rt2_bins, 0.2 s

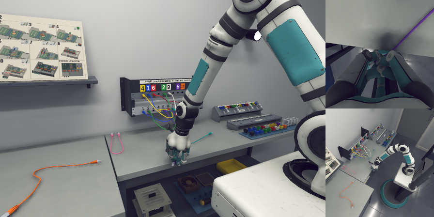R 512 118 877, 20 9 -98, -71 -67 -21, 8, tips 0 2 139, -14 4 115, 5 14 140, -7 18 142, 21 7 90. Base. Camera -78 449 1308, 87 -40 -27, -41 -91 2

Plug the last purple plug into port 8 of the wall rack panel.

0 127 129 125 128 128 128 247 128 128 128 128 128 128 128 128 128 128 128 128 128 128 128 128 128 128
